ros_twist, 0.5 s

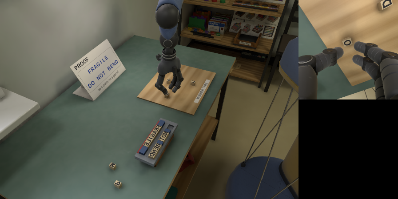R 598 -284 67, -1 -2 -100, -91 -42 2, 20, tips 0 -21 176, 15 21 179, -15 20 178. Camera 782 596 797, -7 -75 -66, -99 14 -4

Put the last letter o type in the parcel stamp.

twist: {linear: {x: 0.008, y: -0.007, z: -0.050}, angular: {x: 0.00, y: 0.00, z: -0.02}}
gripper: {position: 0.024}
thumb: {thumb_x: 0.000, thumb_y: -0.003, thumb_z: 0.000}
index: {index_x: 0.000, index_y: 0.004, index_z: -0.002}
middle: {middle_x: 0.000, middle_y: 0.003, middle_z: 0.000}
